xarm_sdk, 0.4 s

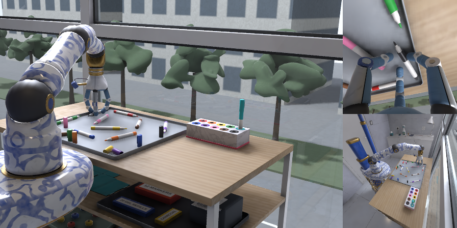R 537 420 805, 0 1 -100, 66 75 0, 34, tips 0 -25 147, 22 13 147, -22 12 147. Base. Camera -383 -937 1222, 68 69 -25, 71 -70 2
arm.set_servo_cartesian([537.4, 420.1, 805.0, 179.8, -0.4, 138.5])
arm.set_gripper_position(204)
arm.move_thumb(0.0, -24.6, 146.8)
arm.move_index(21.8, 12.9, 146.9)
arm.move_middle(-21.9, 12.4, 146.9)
base.move(0.0, 0.0, 0.0)

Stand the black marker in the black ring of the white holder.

arm.set_servo_cartesian([537.8, 420.0, 796.9, 179.9, -0.2, 138.4])
arm.move_thumb(0.0, -25.5, 147.0)
arm.move_index(22.3, 12.4, 147.0)
arm.move_middle(-21.9, 13.0, 147.0)
